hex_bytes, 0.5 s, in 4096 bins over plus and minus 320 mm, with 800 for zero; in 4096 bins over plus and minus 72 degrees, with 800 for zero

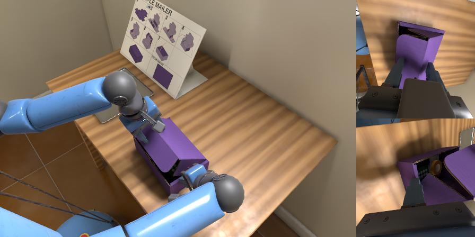R 18 692 343, -37 77 52, -45 -64 63, 0. L -78 613 457, 24 96 17, 78 -29 56, 53. Base. Camera 774, 0 77 64, 100 0 0

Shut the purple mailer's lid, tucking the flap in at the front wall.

800800800800800800FFF8027E98A179780280170C800800800
